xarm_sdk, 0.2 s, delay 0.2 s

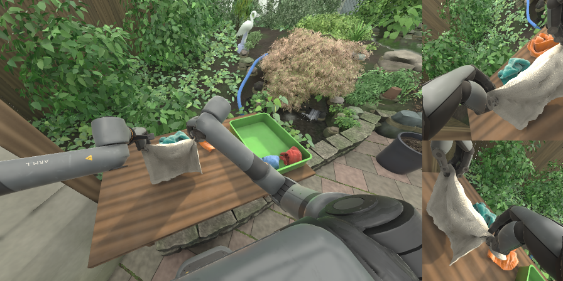R 548 -107 236, 0 0 -100, 93 37 0, 2, tips 19 41 122, 25 61 125, 6 58 124, -13 54 121. L 562 101 238, 0 0 -100, -99 12 0, 2, tips 17 -41 121, 25 -59 124, 6 -60 124, -13 -53 121. Base. Camera 125 -27 684, 64 -23 -73, -33 -94 0
right.set_servo_cartesian([547.9, -106.7, 236.1, -179.9, -0.1, 111.8])
right.set_gripper_position(14)
right.move_thumb(19.2, 41.2, 121.8)
right.move_index(24.7, 60.8, 124.6)
right.move_middle(5.6, 57.7, 123.7)
right.move_ring(-13.2, 53.8, 121.3)
left.set_servo_cartesian([561.8, 101.3, 238.1, -180.0, -0.2, -96.7])
left.set_gripper_position(16)
left.move_thumb(17.1, -41.4, 121.5)
left.move_index(24.6, -59.5, 124.4)
left.move_middle(5.6, -59.9, 124.5)
left.move_ring(-13.1, -53.4, 121.3)
base.move(0.0, 0.0, 0.0)

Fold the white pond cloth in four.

right.set_servo_cartesian([554.0, -104.4, 271.0, -179.9, -0.1, 115.0])
right.set_gripper_position(0)
right.move_thumb(20.3, 61.1, 112.8)
right.move_index(23.7, 44.7, 118.5)
right.move_middle(5.6, 53.0, 120.9)
right.move_ring(-13.2, 53.7, 121.3)
left.set_servo_cartesian([562.1, 104.3, 272.8, -179.8, 0.1, -94.8])
left.set_gripper_position(0)
left.move_thumb(20.0, -60.2, 113.4)
left.move_index(23.6, -44.8, 118.7)
left.move_middle(5.6, -53.5, 121.7)
left.move_ring(-13.3, -54.2, 121.3)
